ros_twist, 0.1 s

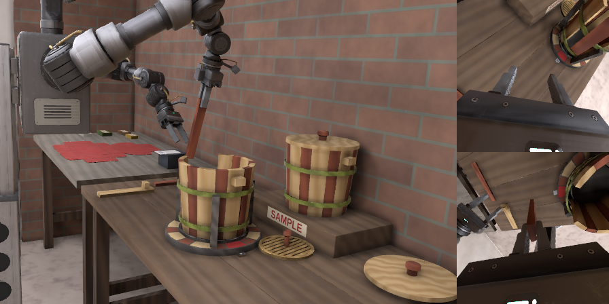R 510 -80 1177, -9 24 -97, 5 -97 -25, 14. L 517 130 1014, 30 -58 -75, -77 -61 16, 62. Base. Camera -69 -1456 1311, 44 88 -20, 90 -44 6

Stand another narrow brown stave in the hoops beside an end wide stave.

right_twist: {linear: {x: -0.008, y: -0.188, z: 0.010}, angular: {x: -0.76, y: -0.12, z: -0.77}}
right_gripper: {position: 0.000}
left_twist: {linear: {x: 0.083, y: 0.215, z: -0.150}, angular: {x: 0.39, y: 0.56, z: 1.02}}
left_gripper: {position: 0.062}
cmd_vel: {linear: {x: 0.000, y: 0.000}, angular: {z: 0.00}}
